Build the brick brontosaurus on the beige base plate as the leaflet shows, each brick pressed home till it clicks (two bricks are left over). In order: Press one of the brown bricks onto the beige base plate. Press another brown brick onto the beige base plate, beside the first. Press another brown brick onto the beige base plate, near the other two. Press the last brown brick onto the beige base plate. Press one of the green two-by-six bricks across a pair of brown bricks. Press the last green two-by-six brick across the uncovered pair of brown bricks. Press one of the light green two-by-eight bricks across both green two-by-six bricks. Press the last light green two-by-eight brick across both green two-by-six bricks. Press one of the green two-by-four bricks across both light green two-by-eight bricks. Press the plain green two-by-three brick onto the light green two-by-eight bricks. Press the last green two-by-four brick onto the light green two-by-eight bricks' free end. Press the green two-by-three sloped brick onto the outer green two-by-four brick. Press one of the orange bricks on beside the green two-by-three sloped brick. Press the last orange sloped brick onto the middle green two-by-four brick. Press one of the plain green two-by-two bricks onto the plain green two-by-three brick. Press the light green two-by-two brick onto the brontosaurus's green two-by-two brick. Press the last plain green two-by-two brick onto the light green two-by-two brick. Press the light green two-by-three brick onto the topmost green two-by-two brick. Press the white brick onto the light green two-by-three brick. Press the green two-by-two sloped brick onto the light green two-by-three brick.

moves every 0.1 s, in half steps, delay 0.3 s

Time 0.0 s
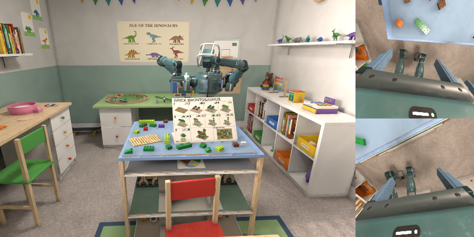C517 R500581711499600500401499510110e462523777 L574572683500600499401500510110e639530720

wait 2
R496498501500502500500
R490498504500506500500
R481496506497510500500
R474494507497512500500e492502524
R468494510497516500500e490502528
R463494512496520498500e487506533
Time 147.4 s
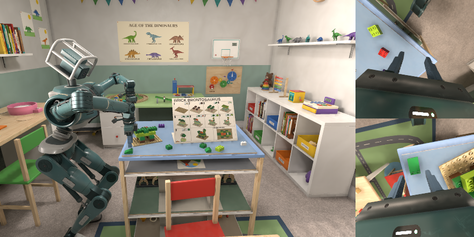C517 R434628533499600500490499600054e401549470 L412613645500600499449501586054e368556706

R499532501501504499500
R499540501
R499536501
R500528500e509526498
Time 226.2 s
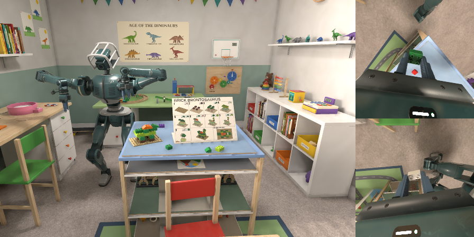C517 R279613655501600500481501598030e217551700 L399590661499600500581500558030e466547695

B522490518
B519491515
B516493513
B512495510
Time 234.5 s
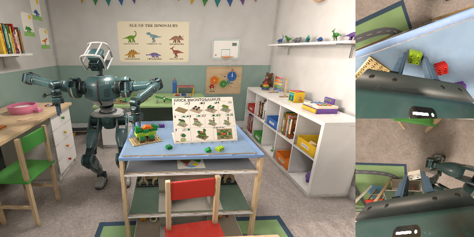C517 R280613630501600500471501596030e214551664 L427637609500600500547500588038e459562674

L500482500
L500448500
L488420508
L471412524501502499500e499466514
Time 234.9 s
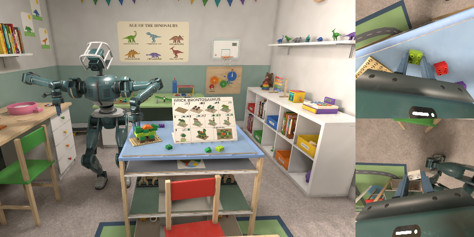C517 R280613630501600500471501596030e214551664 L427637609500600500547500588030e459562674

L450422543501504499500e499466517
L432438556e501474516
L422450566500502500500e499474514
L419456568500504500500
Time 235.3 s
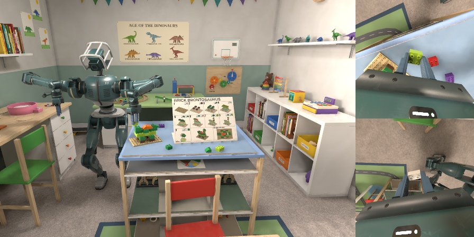C517 R280613630501600500471501596030e214551664 L423621612500600500548500588030e460557677

L416460571
L416462571503504500500
L422464566
L431470558501504501500
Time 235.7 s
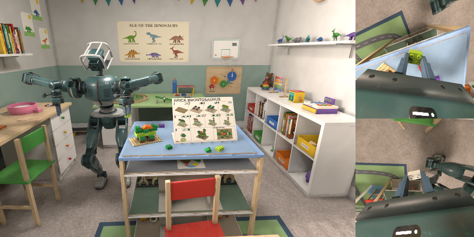C517 R280613630501600500471501596030e214551664 L406610626501600499550501586030e460551680

L451480542
L475492520
L493498504
hold
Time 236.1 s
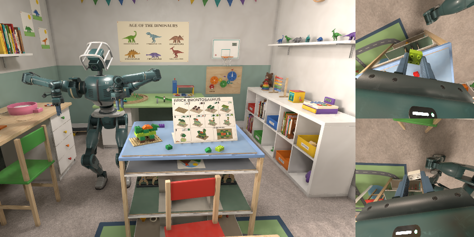C517 R280613630501600500471501596030e214551664 L391603639501600499553500585030e456545678

hold
B502499502
B507497506
B515493513
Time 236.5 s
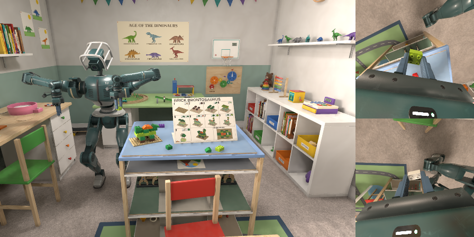C517 R280613630501600500471501596030e214551664 L389603641500600500553500585030e455544677

B524489521
B532485528
B539482535
B546480540
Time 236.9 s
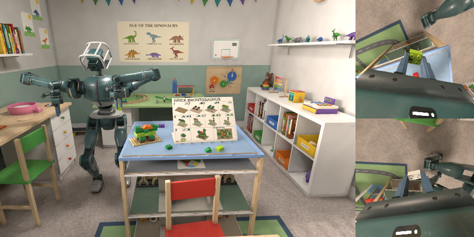C517 R281613625501600499468501595030e214551659 L390603638500600500550500586030e455544676

B552478545
B557476549
B560474553
B563473556
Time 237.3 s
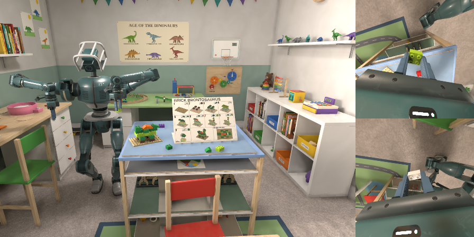C517 R285613601501600500458501591030e215551631 L392603626500600500541500591030e453544672

B565473558
B566473558
B566472557
B564473556
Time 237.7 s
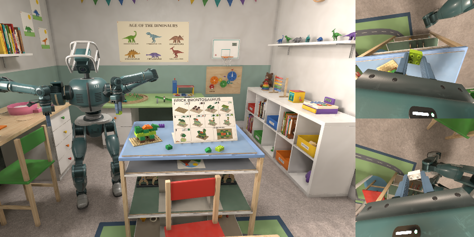C517 R297613568501600500444501583030e222551587 L398603609500600500526500597030e451544664

B562474554
B558475551
B553477547
B547479542
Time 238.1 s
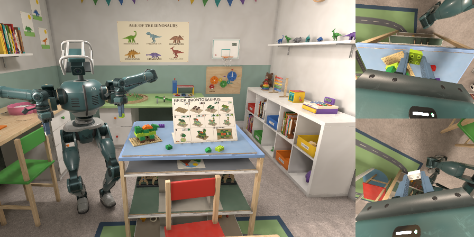C517 R315613534501600500431500573030e238551541 L408603592500600500509500600030e451544655

B541482536
B534485530
B527488524
B519491517
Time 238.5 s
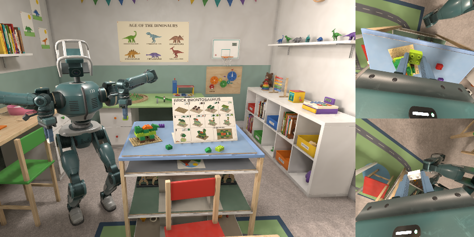C517 R333613510501600500422500563030e257551505 L417603581500600500496500600030e451544648

B510495509
hold
hold
hold
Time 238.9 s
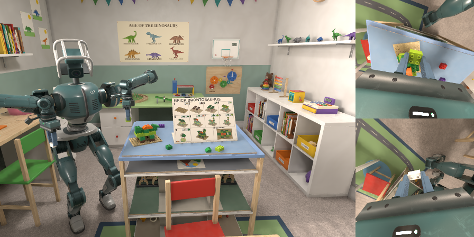C517 R343613500501600500418500558030e269551487 L423603575500600500489500599030e452544645

hold
hold
hold
L534500490500478500500
L567502482499456501500
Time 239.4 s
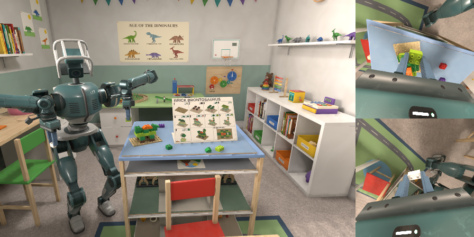C517 R343613500501600500418501557030e269551486 L422603575500600500489500599030e452544644

L573516482500452503500
L557530486500462500500
L530528492501478499500
L510516496
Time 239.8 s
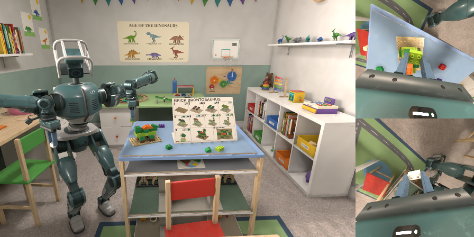C517 R343613500501600500418501557030e270551486 L431603573499600499470500595030e452545645

hold
L500502500
hold
hold
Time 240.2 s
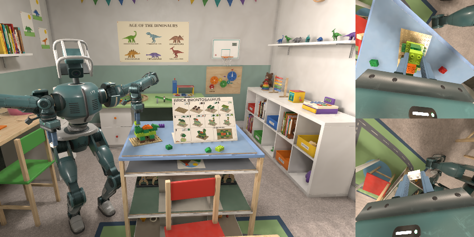C517 R343613500501600500418501557030e270551486 L437608571499600500457500590030e454548645

L500506500497500500500
L500512500497498500500
L499514501
L500512500
L500510500
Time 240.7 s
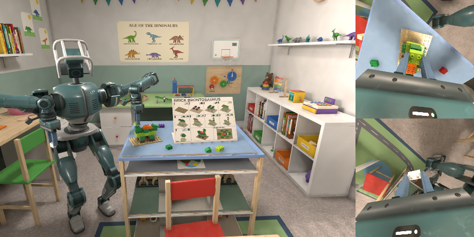C517 R343613500501600500418501557030e270551486 L437609571500600499457501590030e454548645

L500508500
L500514500
L500520500
L500524500
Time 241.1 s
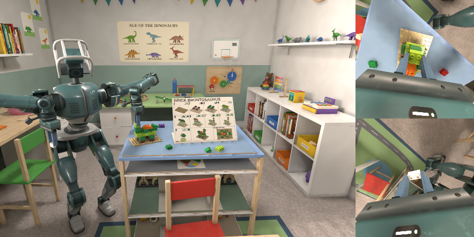C517 R343613500501600500418501557030e270551486 L437611571500600499456501590030e454549645

L500524500
hold
hold
L500512500
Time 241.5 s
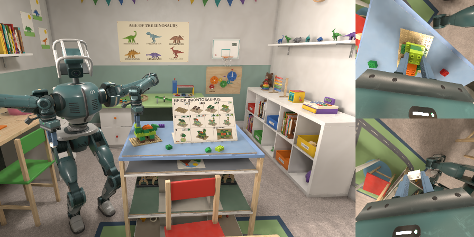C517 R342613500501600500418501557030e270551486 L437612571500600499456501590030e454549645

L499504501500500500511
L499500501
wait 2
L499494499e497490500
L493466495e493480498
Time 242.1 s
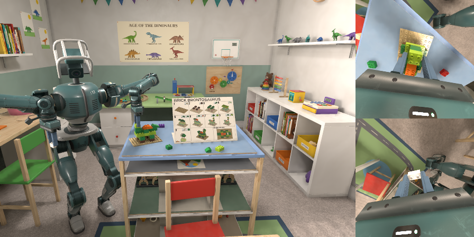C517 R343613500501600500418501557030e270551486 L437612572500600499456501590041e454550645

L496442490500498500500e492474497
L537454469500496500500e497482481
L586482449500494500513e503496462
L615502442501494501500e507506451
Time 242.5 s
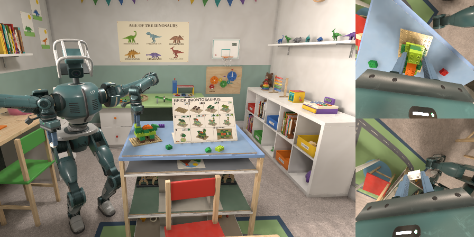C517 R343613500501600500418501557030e270551486 L436609571500600499456501590041e454548645

L619504443500494500500e505506446
L620502448500494500500
L621502449
L620514450499494499500
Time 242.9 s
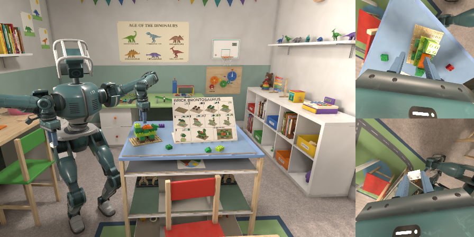C517 R343613500501600500418501557030e270551486 L451603562500600499453501588054e454546638

L613534454500494497500
L581570467500494497500
L546600482500494497500
L519602494
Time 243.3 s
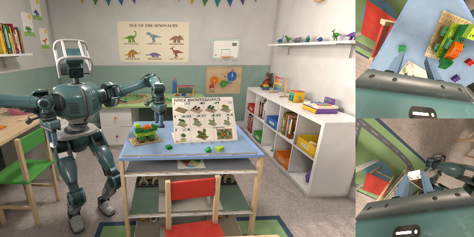C517 R343613500501600500418501557030e270551486 L476604551499600499449500586054e454549624

L507584499499496499500
L500548500
hold
hold
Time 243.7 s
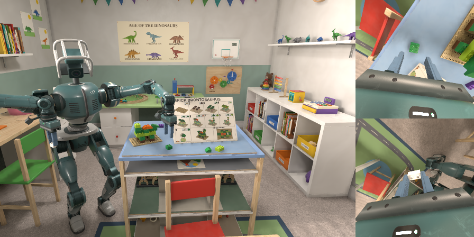C517 R343613500501600500418501557030e270551486 L488621547500600500446500584054e455559614

L500500500
L500504500
L501516499501502499500
L501532499
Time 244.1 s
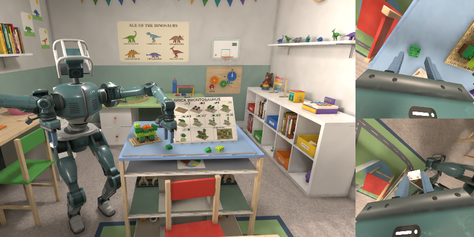C517 R343613500501600500418501557030e270551486 L488627547500600499445500584054e456561614

L501540499
L501538501
L500528500
L499520501
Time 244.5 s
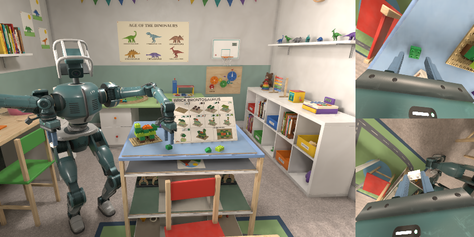C517 R343613500501600500418501557030e270551486 L488631546500600500446500584054e456563613

hold
hold
hold
L500500500500500500460
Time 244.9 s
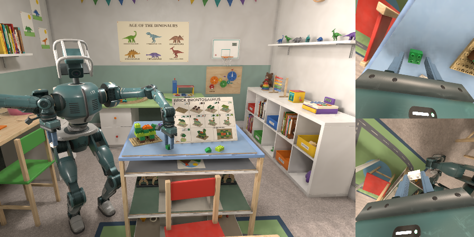C517 R343613500501600500418501557030e270551486 L488637547500600500446500584054e456566613

L500500500500500500460
L500500500500500500460
L500500500500500500460
L500500500500500500463
hold
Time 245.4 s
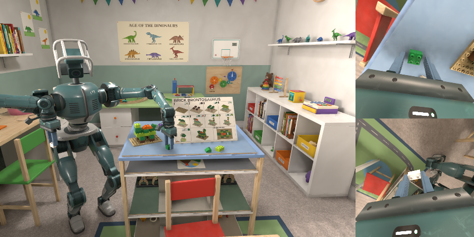C517 R343613500501600500418501557030e270551486 L488638547500600500446500584046e456566613

L500494500
L500458500
L496418501500502500500e495454510
L470398514500504500500
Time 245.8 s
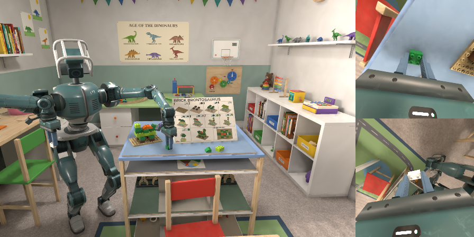C517 R343613500501600500418501557030e270551486 L488638547500600500446500584030e456566613

L438404530500506500500
L410420544500506500500
L396434552501508501500
L388446556501508501500
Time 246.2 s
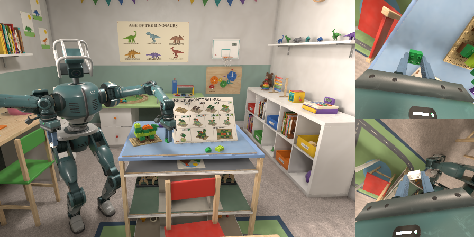C517 R343613500501600500418501557030e270551486 L486623548501600500447501585030e456558616

L386450555501506501500
L386456555501506501500e487476557
L388464553501506501500e488480549
L404482546501504501500e491488538
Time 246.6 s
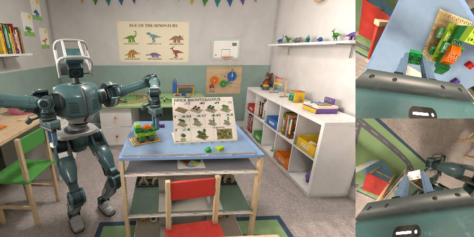C517 R343613500501600500418501557030e270551486 L465609558501600499452501588030e455549633

L427500536500504503500e494496527
L458512519
L484512506
L499508501
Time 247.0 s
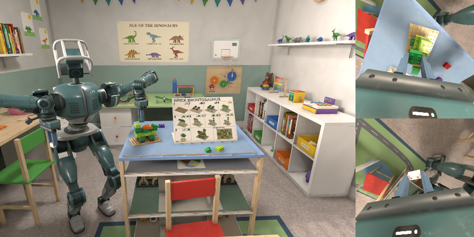C517 R343613500501600500418501557030e270551486 L442601569502600499455501589030e453545644

hold
hold
hold
L499506499
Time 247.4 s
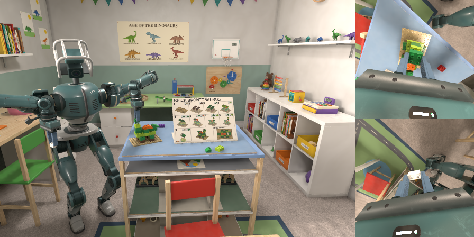C517 R343613500501600500418501557030e270551486 L437603571500600499456501590030e453545645

L499510499503500500500
L500512500
L500512500
L500510500
L500508500
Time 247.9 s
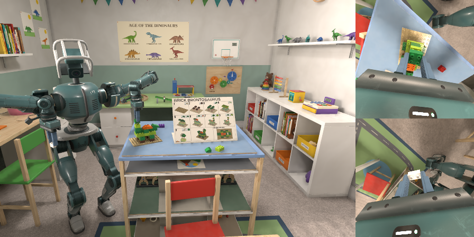C517 R343613500501600500418501557030e270551486 L437605571500600500456500590030e453546645

L500512500
L500520500
L500522500
L500522500500500500500
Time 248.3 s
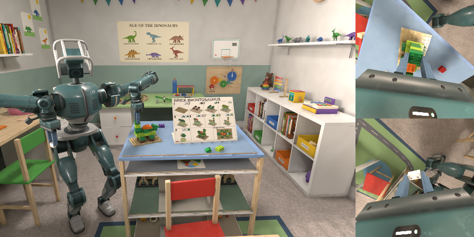C517 R343613500501600500418501557030e270551486 L437607571500600501456500590030e453546644

hold
hold
L500512500
L500502500500500500511
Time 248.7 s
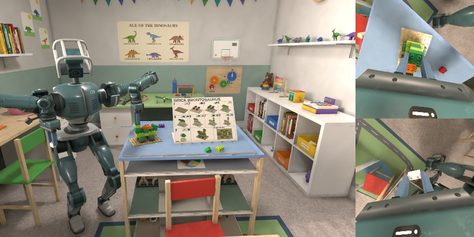C517 R342613500501600500418501557030e270551486 L437607571501600500456501590030e453547644

L499500499
hold
hold
hold
hold
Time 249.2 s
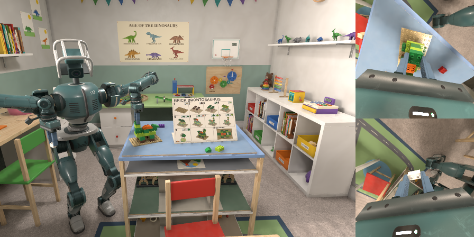C517 R343613500501600500418501557030e270551486 L437607571501600500456500590030e453547645

hold
hold
L500496500
L501470499500508500500
L501440499500520500500
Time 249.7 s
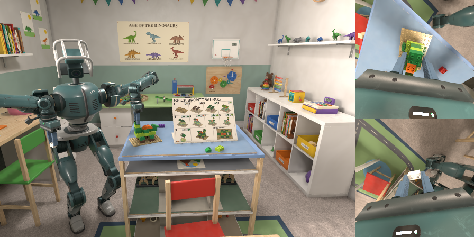C517 R343613500501600500418501557030e270551486 L437607571501600500456501590041e453547644

L500428500501542501500
L497432500501564501513
L490452504501568501500e494486500
L481474506500558500500
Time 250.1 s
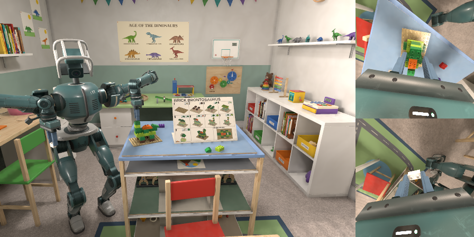C517 R343613500501600500418501557030e270551486 L437599571501600500466501594041e453545645

L486490505500534500500
hold
hold
hold
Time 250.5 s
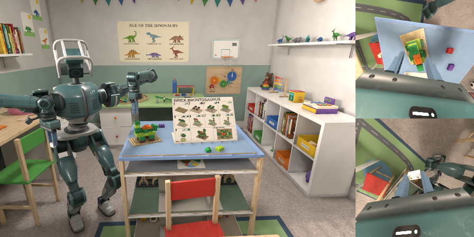C517 R343613500501600500418501557030e270551486 L434590572501600500509500600054e451543645

hold
B501499497
B507494489
B515487477
B523479466
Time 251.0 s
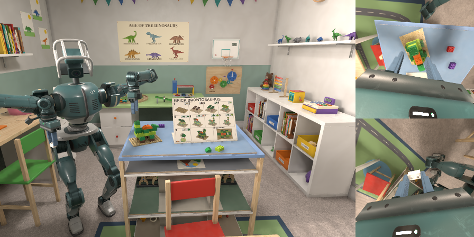C517 R343613500501600500418501557030e270551486 L434590572500600500511500599054e451543645

B529473456
B534468448
B538465442
B539463440
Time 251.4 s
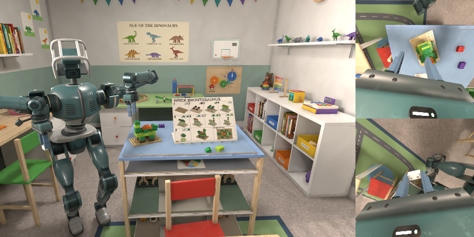C517 R335613490501600500423501563030e263551483 L432590555500600500518500598054e454543630

B539463439
B537464442
B534468446
B530472454
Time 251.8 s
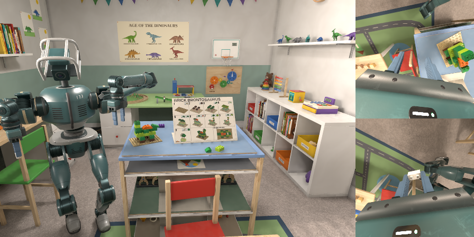C517 R315613469501600500435501576030e243551474 L422590516500600500535499594054e456543588

B524478463
B517485474
B509492486
hold
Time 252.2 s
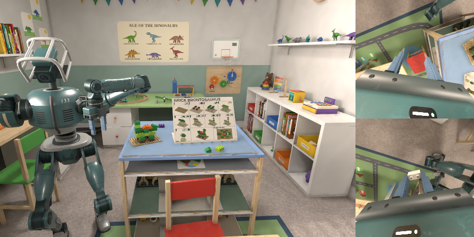C517 R294613453501600500447501585030e223551470 L407590484501600501549499587054e452543548

hold
hold
hold
hold
